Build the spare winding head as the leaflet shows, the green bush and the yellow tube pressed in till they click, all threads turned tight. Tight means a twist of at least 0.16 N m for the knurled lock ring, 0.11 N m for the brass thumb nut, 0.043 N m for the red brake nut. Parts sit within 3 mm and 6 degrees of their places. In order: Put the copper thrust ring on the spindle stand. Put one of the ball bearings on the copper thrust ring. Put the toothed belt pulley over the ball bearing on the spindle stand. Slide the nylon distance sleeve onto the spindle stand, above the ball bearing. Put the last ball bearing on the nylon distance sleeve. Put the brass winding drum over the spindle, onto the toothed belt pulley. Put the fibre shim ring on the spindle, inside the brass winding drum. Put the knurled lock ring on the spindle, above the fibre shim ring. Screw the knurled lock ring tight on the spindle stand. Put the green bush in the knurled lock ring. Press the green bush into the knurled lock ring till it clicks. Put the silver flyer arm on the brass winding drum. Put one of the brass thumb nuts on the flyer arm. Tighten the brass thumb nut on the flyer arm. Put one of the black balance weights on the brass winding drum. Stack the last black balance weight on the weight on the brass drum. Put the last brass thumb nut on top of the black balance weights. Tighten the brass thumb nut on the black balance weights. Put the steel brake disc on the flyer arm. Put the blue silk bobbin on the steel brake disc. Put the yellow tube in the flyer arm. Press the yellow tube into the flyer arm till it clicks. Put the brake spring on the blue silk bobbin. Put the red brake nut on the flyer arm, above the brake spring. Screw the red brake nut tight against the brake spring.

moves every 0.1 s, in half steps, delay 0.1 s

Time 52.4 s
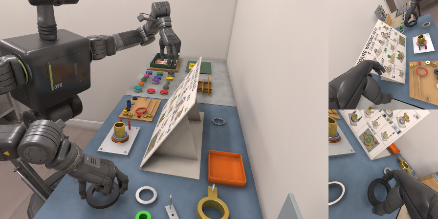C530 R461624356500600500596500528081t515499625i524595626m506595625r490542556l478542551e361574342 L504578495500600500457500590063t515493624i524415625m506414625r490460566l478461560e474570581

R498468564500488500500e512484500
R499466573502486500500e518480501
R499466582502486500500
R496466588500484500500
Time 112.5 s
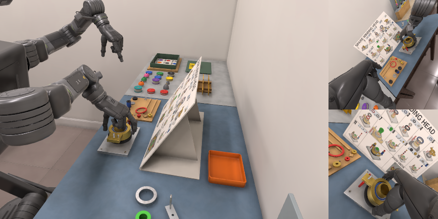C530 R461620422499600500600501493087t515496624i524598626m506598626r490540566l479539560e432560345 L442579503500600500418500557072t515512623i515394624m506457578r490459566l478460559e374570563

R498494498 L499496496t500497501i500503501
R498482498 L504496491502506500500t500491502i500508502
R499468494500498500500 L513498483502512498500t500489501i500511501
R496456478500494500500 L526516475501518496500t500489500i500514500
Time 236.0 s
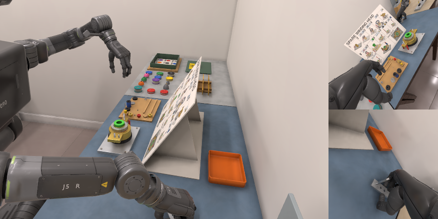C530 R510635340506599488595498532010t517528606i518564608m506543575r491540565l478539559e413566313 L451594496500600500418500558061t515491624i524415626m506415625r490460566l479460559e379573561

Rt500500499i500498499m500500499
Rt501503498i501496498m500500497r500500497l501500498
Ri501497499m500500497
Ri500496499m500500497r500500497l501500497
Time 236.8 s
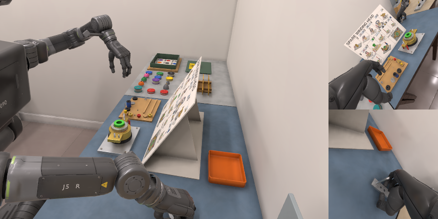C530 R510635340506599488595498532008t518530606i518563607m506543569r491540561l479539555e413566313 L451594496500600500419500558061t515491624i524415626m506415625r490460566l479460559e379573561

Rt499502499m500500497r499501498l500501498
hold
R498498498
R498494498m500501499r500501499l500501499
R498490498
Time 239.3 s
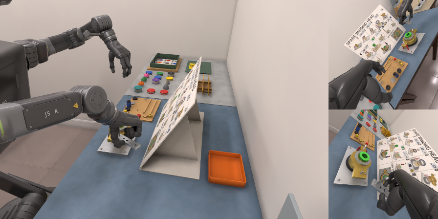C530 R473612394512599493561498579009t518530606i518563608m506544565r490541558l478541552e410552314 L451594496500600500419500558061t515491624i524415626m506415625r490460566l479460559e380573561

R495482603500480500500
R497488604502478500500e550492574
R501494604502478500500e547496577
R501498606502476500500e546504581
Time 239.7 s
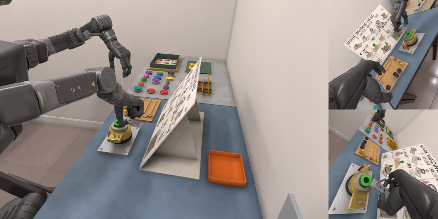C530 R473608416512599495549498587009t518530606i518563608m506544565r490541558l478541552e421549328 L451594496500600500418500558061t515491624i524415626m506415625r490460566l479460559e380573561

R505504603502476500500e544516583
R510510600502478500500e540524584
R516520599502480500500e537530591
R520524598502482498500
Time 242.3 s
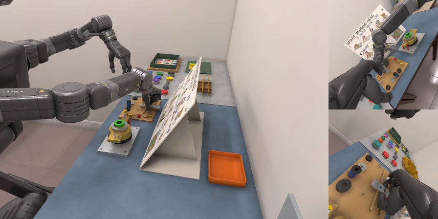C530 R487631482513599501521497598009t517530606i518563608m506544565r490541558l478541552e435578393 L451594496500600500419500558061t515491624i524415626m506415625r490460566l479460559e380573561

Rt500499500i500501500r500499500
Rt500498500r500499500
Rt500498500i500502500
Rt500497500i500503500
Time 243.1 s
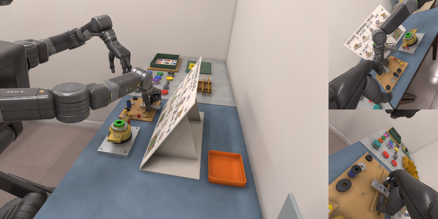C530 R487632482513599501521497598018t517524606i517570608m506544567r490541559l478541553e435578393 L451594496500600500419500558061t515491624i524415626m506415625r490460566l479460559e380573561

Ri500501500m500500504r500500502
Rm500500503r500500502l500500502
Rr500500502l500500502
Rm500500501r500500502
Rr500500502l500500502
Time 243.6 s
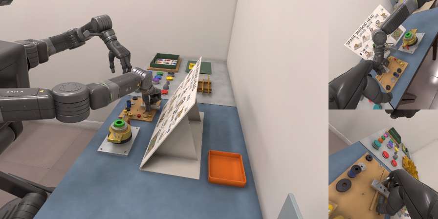C530 R487632482513599501521497598020t516523606i517572608m506544574r490539564l479539558e435578393 L451594496500600500419500558061t515491624i524415626m506415625r490460566l479460559e380573561

hold
Rr500501501
hold
R497498496
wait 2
R497498496
hold
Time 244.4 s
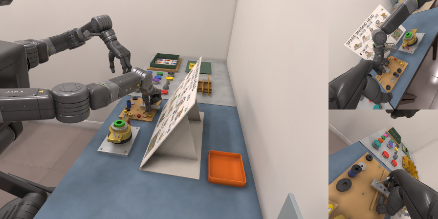C530 R487632482513599501521497598020t516523606i517572608m506544574r490540566l478539559e435578393 L451594496500600500418500558061t515491624i524415626m506415625r490460566l479460559e380573561

hold
R498480498
R498462498
R498450498
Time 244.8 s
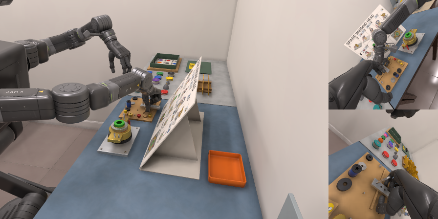C530 R487631481513599501521497598020t516523606i517572608m506544574r490540566l478539560e435578392 L451594496500600500419500558061t515491624i524415626m506415625r490460566l479460559e380573561

R498456498
R498470498
hold
hold
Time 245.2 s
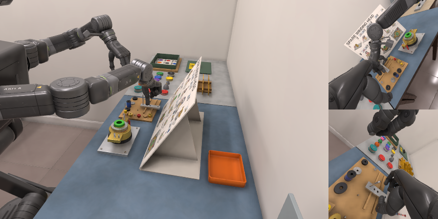C530 R487623482513599501521497598020t516523606i517572608m506544574r490540566l478539560e435574392 L451594496500600500419500558061t515491624i524415626m506415625r490460566l479460559e380573561

hold
Rt501499502i500501502
Rt501494509i498508510
Rt502483516i498520516
Rt499472515i499526513
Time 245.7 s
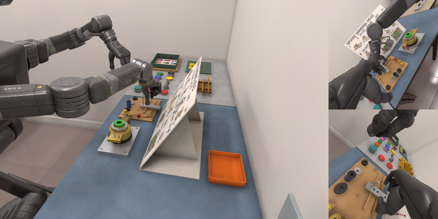C530 R487623482513599501521497598027t517518613i515578616m506544574r490540566l478539560e435574392 L451594496500600500418500558061t515491624i524415626m506415625r490460566l479460559e380573561

Rt500473507i501520505
Rt498485500i501512499
Rt498493498
hold
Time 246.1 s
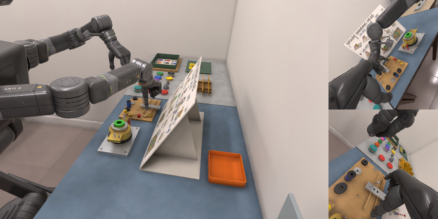C530 R487623482513599501521497598069t517490624i515603624m506544574r490540566l478539560e435574392 L451594496500600500419500558061t515491624i524415626m506415625r490460566l479460559e380573561

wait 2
R498496498t500503501i500499500
R498486498t500511502i500494502
R498474498500500502500t500516501i500490501
R498470498499500508500t500513500i500489500
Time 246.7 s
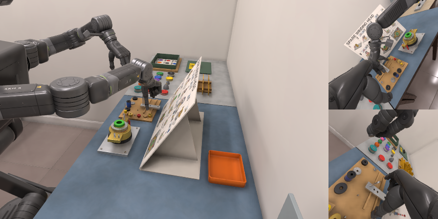C530 R487622482513599501521497598066t515492624i515601625m506544574r490540566l478539560e435573392 L451594496500600500419500558061t515491624i524415626m506415625r490460566l479460559e380573561

R496476499501500514500t500510499i500490499
R496492499501500518500t500511500i500490500
R496508499501500516500t500514500i500488500
R497518496502500510500t500513500i500488500
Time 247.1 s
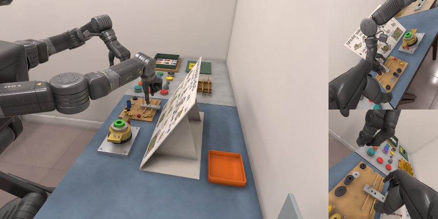C530 R487618482504600501521498598042t515509624i515587625m506544574r490540566l478539560e434572396 L451594496500600500419500558061t515491624i524415626m506415625r490460566l479460559e380573561

R497516496t500510500i500488500
R497510496500500500500t499500500i500498500
Rt500504499i500494499m500500497r500500498l501501498
Rt500501500i500496500m500500501r499500500l501500500
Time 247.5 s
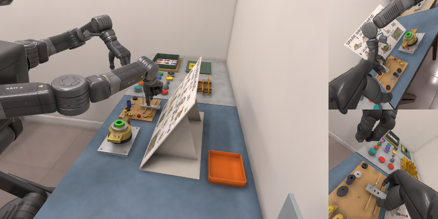C530 R486621482500600502521498598023t515521624i515574626m506544574r490540566l478539560e433575398 L451594496500600500418500558061t515491624i524415626m506415625r490460566l479460559e380573561

Ri500497500m500500501
Rt500505499i500494499m500500499r500500499l500500499
Rt500501500i500499500m500500501r500500501l500500501
Rt500504499i500496499m500500499r500500499l500500499
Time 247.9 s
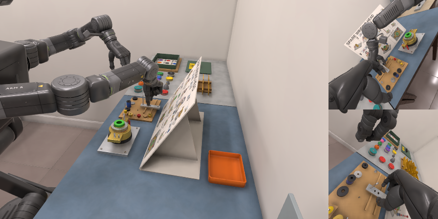C530 R486622482500600501521499598018t515523624i516569625m506544574r490540565l479539559e433575398 L451594496500600500419500558061t515491624i524415626m506415625r490460566l479460559e380573561

Rt500498501i499502501m500500501r500500501l500500501
hold
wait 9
R498506498
R498516498
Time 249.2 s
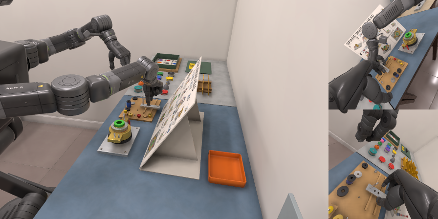C530 R486622482500600501521499598019t515523625i515570626m506543574r490540566l479539560e433575398 L451594496500600500419500558061t515491624i524415626m506415625r490460566l479460559e380573561

R498522498
R498522498
R498518498e496504509
R498512498e496500509
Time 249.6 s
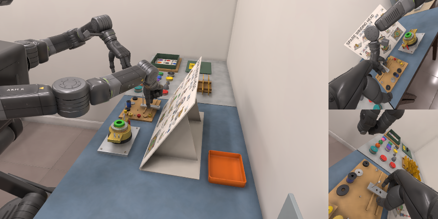C530 R486626482500600501521499598019t515523625i515570626m506543574r490540566l479539560e433577398 L451594496500600500418500558061t515491624i524415626m506415625r490460566l479460559e380573561

Re497500507
hold
hold
Rt500504500i500495500
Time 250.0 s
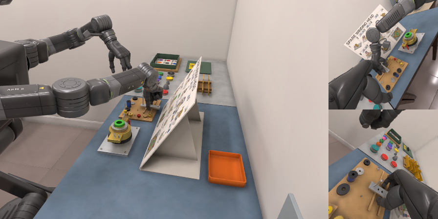C530 R486628482500600501521499598019t515523625i515570626m506543574r490540566l479539560e433577399 L451594496500600500419500558061t515491624i524415626m506415625r490460566l479460559e380573561

Rt500506500i500493500
Rt500506500i500493500
Rt500505500i501493500
Rt500505500i501493500
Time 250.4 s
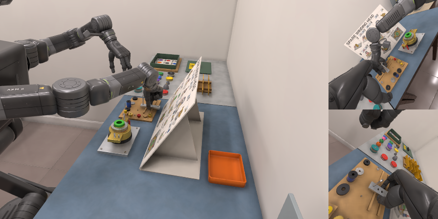C530 R486628482500600501521499598010t515528625i515564626m506543574r490540566l479539560e433577399 L451594496500600500419500558061t515491624i524415626m506415625r490460566l479460559e380573561

Rt500504499i501494498
Rt501510497i502489496m500500498r500500498l500500498
Rt502516495i503485494m500500497r500500497l501500497
Rt502517494i502485494m500500497r500500497
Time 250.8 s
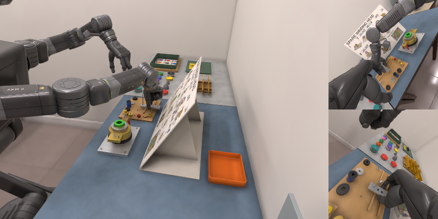C530 R486628482500600501521499598009t515529625i516561626m506544573r490540565l478539558e433577399 L451594496500600500419500558061t515491624i524415626m506415625r490460566l479460559e380573561

Rt502518495i502484495m500500497r500500497l501501497
Rm500500497r500500497
Rm500500497r500500497l500500498
Rt502516495i503483494m500500497r500500497l500500498
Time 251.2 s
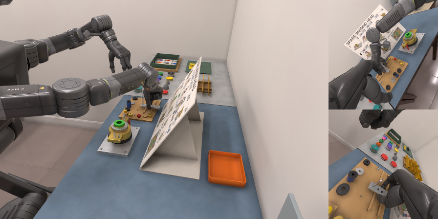C530 R486628482500600501521499598008t515530624i516562626m506544569r490540561l479540555e433577399 L451594496500600500419500558061t515491624i524415626m506415625r490460566l479460559e380573561

hold
R497496496m500500497r500501497l500501498
R497490496
R497482496m500500497l500501498
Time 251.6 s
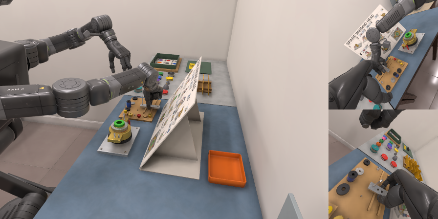C530 R486628482500600501521499598008t515530624i517561626m506544566r490541558l479540552e433577399 L451594496500600500419500558061t515491624i524415626m506415625r490460566l479460559e380573561

R497476494500502500500
R495474493500508500500m500501498r500501499l500501499
R494472487500512500500
R493472483500516500500
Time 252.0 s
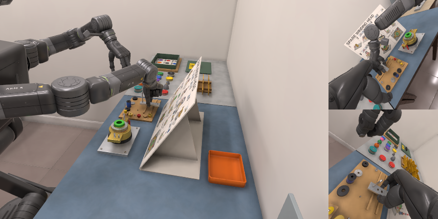C530 R486623481500600501525499597008t515530624i517561626m506544563r490541556l478541551e434575397 L451594496500600500419500558061t515491624i524415626m506415625r490460566l479460559e380573561

R492474479500520500500r499502500
R490474479500524500500
R490470477502526500500
R489470476502528500500
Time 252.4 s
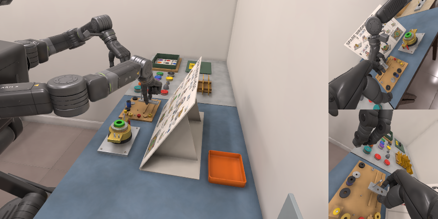C530 R485618478500600501539499592008t515530624i517561626m506545563r490543556l478542551e436570388 L451594496500600500419500558061t515491624i524415626m506415625r490460566l479460559e380573561

R489470472500530500500
R488468470500534502500e502468469
R488466468500538502500
R486468466500540500500t503517495i501483494
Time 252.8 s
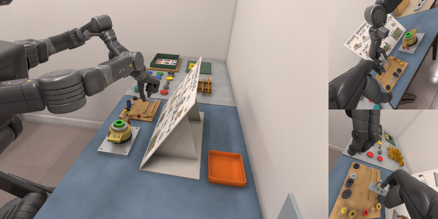C530 R483613472500600502559498581008t515530624i517561626m506545563r490543556l478542551e437563380 L451594496500600500419500558061t515491624i524415626m506415625r490460566l479460559e380573561

R486470466500540500500
R486476466500540500500
R488478466500540500500
R488480466500538500500
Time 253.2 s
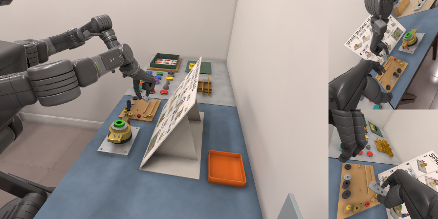C530 R480607465502600501579498561008t517530625i515561626m507545562r490543556l478542551e436555374 L451594496500600500419500558061t515491624i524415626m506415625r490460566l479460559e380573561

R488482466500540500500
R485486464500540500500e491468496
R486486466500540500500e490468500
R486488466500540502500
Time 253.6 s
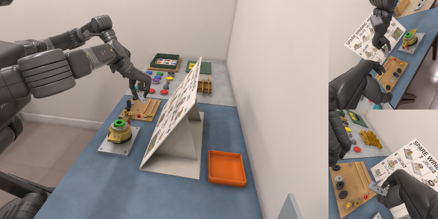C530 R478604458502600501593498537008t517530625i515561626m507545562r490543556l478542551e434549372 L451594496500600500418500558061t515491624i524415626m506415625r490460566l479460559e380573561

R488488466500540502500
R487492464498540500500
R488492466498538500500
R486492468500538500500
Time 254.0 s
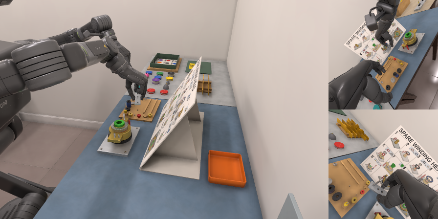C530 R476603452502600500600498509008t517530625i515561626m507545562r490543556l478542551e432544371 L451594496500600500419500558061t515491624i524415626m506415625r490460566l479460559e380573561

R486492466500540500500e492480512
R486492466500540500500
R486492466498538500500
R486496466498538500500t501517495
